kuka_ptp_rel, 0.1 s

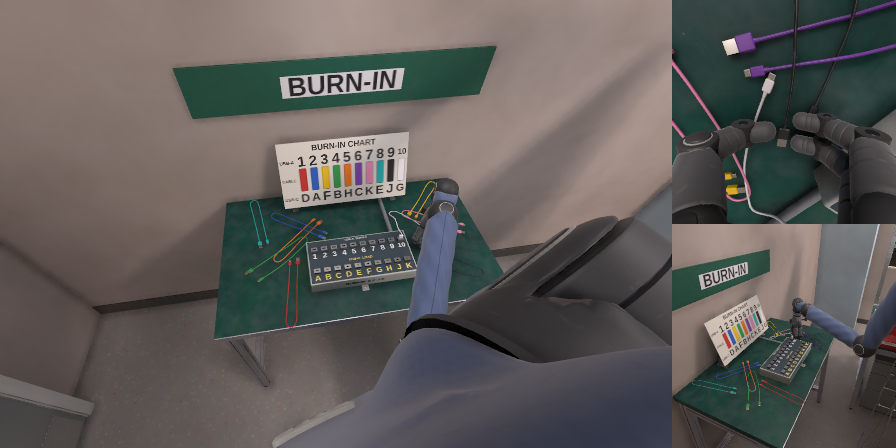R joints 9 7 52 91 -1 -102 -155, 503 -735 5, 3 3 -100, -23 97 2, 18, tips 0 -21 159, 15 19 160, -15 19 160. Torso joints 940. Base. Head -35 50. Camera 117 -51 951, 52 -36 -77, -57 -82 0

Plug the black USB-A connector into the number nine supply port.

GRIP(18.5)
